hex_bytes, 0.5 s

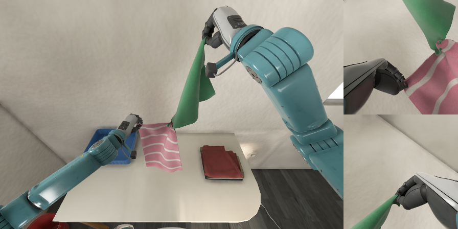R 105 90 427, -18 53 83, -12 -85 52, 0, tips 15 46 121, 22 55 126, 6 54 124. L -156 455 432, 17 74 64, -19 67 -72, 0, tips 19 -41 124, 21 -55 125, 6 -47 122. Base. Head 0 42. Camera 1011, 0 67 74, 100 0 0

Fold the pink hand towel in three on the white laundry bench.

800800800800800800FFF800800800800800800800800800800800800800800800FFF80080080080080080080080080080D818800800800
